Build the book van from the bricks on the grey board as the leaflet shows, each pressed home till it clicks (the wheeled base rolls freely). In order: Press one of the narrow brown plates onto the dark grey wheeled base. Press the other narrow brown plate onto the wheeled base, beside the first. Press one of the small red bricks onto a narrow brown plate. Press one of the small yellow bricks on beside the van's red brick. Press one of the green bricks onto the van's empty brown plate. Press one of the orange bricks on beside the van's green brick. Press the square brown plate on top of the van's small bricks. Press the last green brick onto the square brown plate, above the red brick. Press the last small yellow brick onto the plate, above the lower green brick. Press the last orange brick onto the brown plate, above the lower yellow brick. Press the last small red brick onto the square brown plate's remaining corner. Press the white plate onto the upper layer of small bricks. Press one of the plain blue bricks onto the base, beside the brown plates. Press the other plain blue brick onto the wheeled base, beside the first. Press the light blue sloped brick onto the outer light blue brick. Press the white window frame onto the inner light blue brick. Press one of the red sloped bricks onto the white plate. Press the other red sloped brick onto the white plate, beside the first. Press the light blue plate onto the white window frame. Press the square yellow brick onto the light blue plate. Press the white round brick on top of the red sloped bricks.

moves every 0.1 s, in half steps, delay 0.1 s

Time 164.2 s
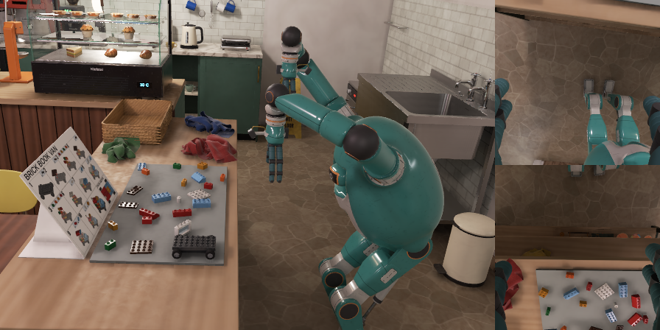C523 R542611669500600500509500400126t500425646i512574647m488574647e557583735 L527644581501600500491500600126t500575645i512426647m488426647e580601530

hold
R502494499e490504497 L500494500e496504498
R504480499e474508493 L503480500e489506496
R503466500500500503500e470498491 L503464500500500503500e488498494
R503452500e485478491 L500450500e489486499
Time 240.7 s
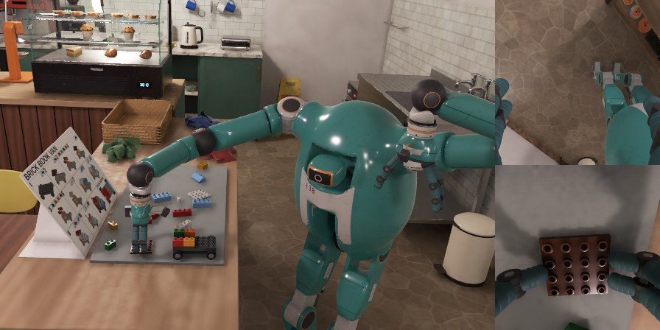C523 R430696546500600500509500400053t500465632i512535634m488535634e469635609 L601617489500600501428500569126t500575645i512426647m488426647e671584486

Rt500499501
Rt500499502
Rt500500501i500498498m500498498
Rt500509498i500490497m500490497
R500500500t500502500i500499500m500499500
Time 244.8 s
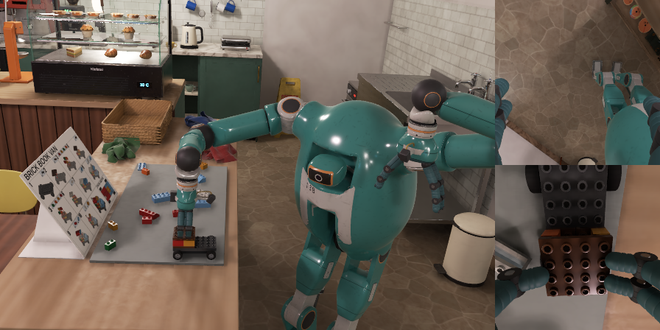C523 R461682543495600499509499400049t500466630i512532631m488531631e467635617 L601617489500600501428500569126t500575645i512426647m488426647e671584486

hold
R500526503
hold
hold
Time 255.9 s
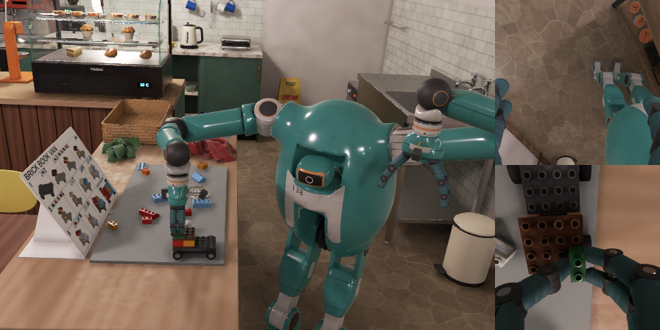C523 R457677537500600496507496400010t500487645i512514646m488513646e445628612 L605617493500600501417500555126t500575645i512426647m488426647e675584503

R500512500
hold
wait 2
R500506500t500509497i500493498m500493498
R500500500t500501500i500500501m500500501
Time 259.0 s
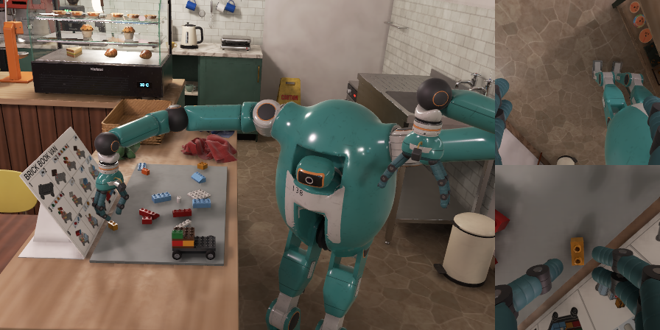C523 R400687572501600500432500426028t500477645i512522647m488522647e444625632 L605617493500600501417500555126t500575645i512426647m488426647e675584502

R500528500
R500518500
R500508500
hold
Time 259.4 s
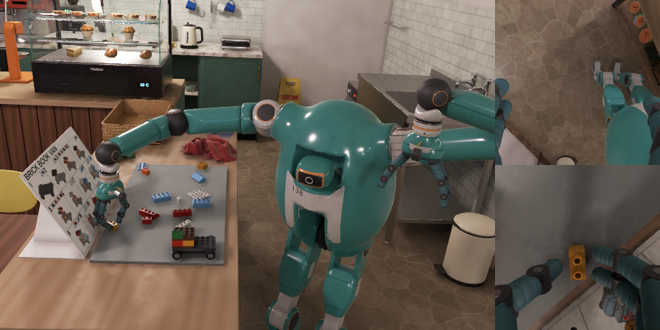C523 R400692572500600500432500427028t500477645i512522647m488522647e444627632 L605617493500600501417500555126t500575645i512426647m488426647e675584503

hold
Rt500504500i500496500m500496500
Ri500495500m500495500
Rt500504500i500495500m500495500
Rt500504500i500495500m500495500
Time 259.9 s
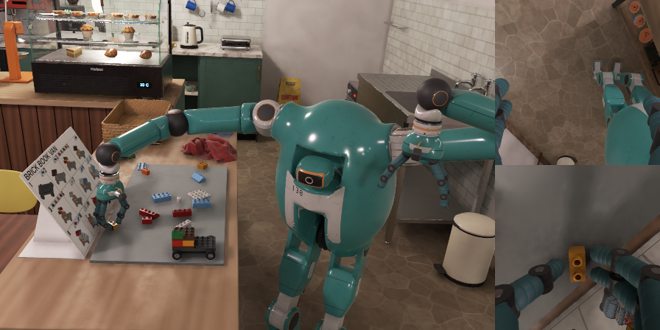C523 R400692572500600500432500427021t500480645i512519647m488518647e444627632 L605617493500600501417500555126t500575645i512426647m488426647e675584503

Rt500504500i500495500m500495500
Rt500504500i500495500m500495500
Rt500504500i500495500m500495500
Rt500503499i500497499m500497499
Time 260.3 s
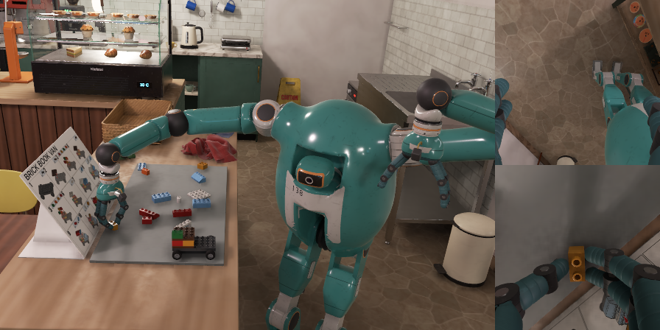C523 R400692572500600500432500426013t500484646i512514647m488514647e444627632 L605617493500600501417500555126t500575645i512426647m488426647e675584503

Rt500510496i500492497m500492497
Rt500517492i500487494m500487494
R500498500t500518491i500486493m500486493
R502488499t500519491i500485493m500485493
R508476497500498500500i500485494m500485494
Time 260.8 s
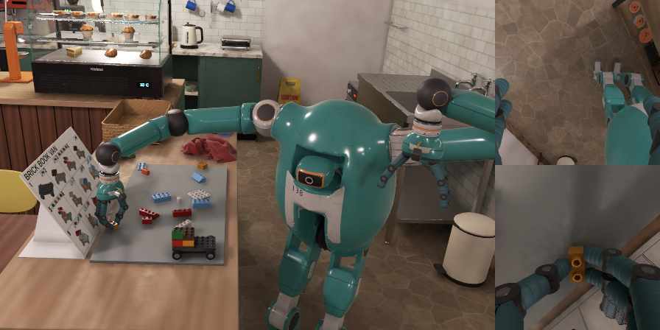C523 R400692572500600500432500427010t500486645i512513646m488512646e444627632 L605617493500600501417500555126t500575645i512426647m488426647e675584502

R527466489500492500500t500518492
R552460479500484500500
R578460469500470500500
R594460461500460500500e499478506
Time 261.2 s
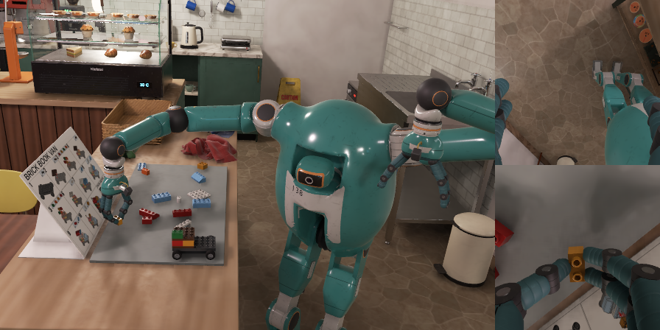C523 R409684569500600500439500420010t500486645i512513646m488512646e444623635 L605617493500600501417500555126t500575645i512426647m488426647e675584502

R608460456500450500500
R614462454502444499500
R617464454500444497500
R614466454499448498500
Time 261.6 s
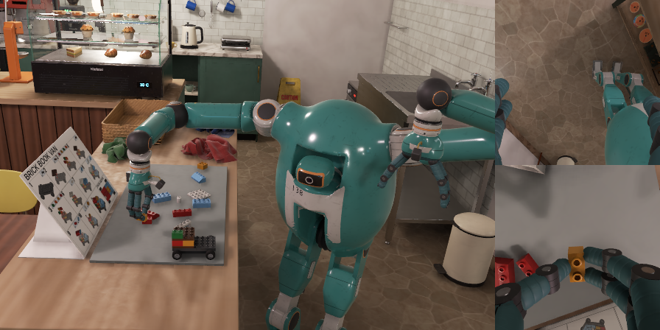C523 R433676559499600500475500403010t500486645i512513646m488512647e443621631 L605617493500600501417500555126t500575645i512426647m488426647e675584502

R600472459500458500500
R585476466502470499500
R561484475500482497500
R538490483499490498500
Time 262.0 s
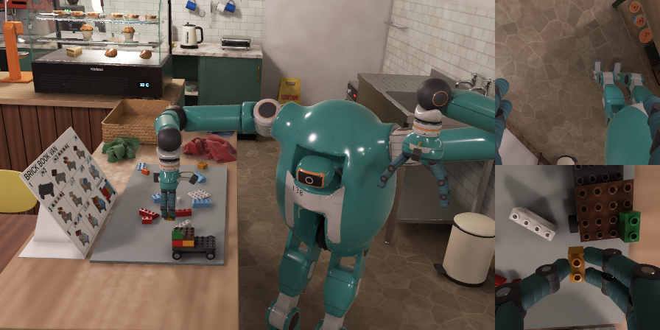C523 R453669550499600500503500400010t500486645i512513646m488512647e443622622 L605617493500600501417500555126t500575645i512426647m488426647e675584503

R518496494
hold
hold
hold
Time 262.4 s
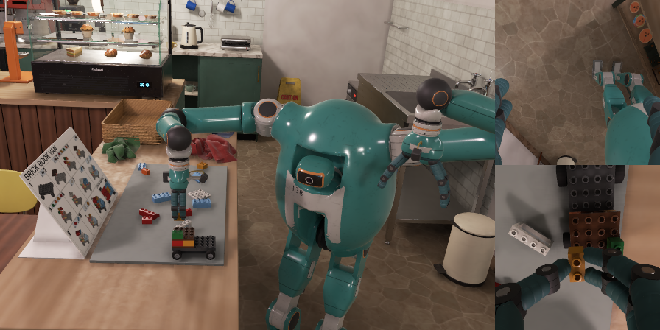C523 R457669549500600500506500400010t500486645i512513646m488512646e443623621 L605617493500600501417500555126t500575645i512426647m488426647e675584503

R497514500499500498500
R496528498496498498500
R497530500
R498522501
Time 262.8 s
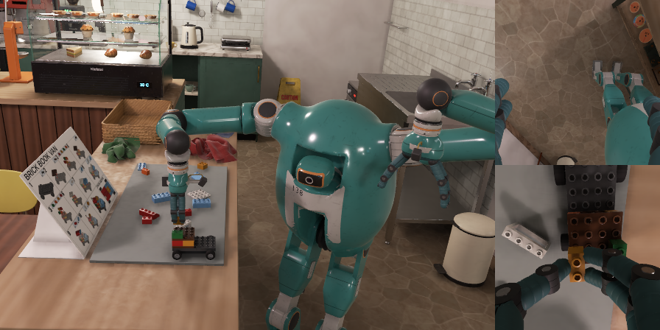C523 R456673549501600498507498400010t500486645i512513646m488512647e443625623 L605617493500600501417500555126t500575645i512426647m488426647e675584503

R500514500
R500510500
R500508500
R500508500
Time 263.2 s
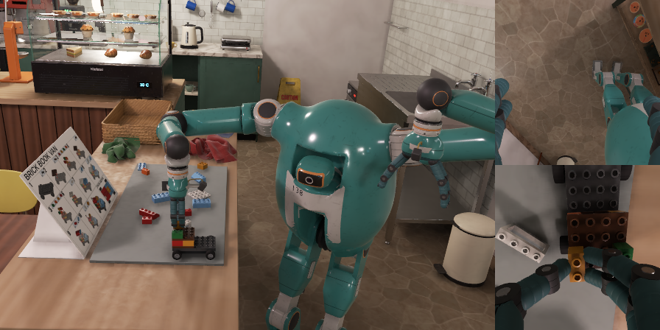C523 R456676549501600498507498400010t500486645i512513646m488512646e444626623 L605617493500600501417500555126t500575645i512426647m488426647e675584503

R500508500
R500512500
R500514500
R500512500
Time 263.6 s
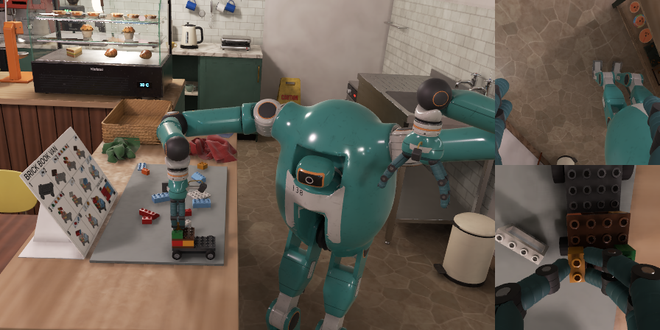C523 R456677549500600498507498400010t500486645i512512646m488512646e444626623 L605617493500600501417500555126t500575645i512426647m488426647e675584503

hold
R500512500500500500500
hold
hold
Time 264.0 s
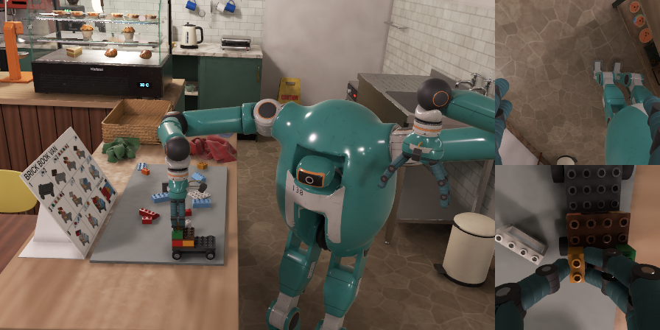C523 R456677549500600497507497400010t500486645i512512646m488512646e444626623 L605617493500600501417500555126t500575645i512426647m488426647e675584503

R500506500t500513495i500490496m500490496
R500500500t500504499i500497499m500497499
R500496500t500499500i500501500m500501500
R500492500t500498500i500502500m500502500
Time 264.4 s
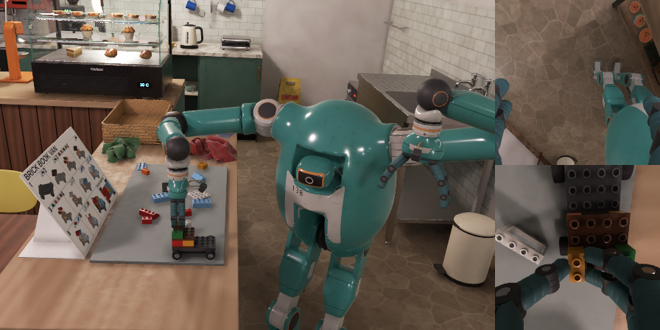C523 R456677549500600498507498400012t500484645i512514647m488514647e444626623 L605617493500600501417500555126t500575645i512426647m488426647e675584502

R500482500t500497500i500503500m500503500
R500472500t500496500i500505500m500505500
R500456500t500489500i500512500m500512500
R500442500t500491500e498468494
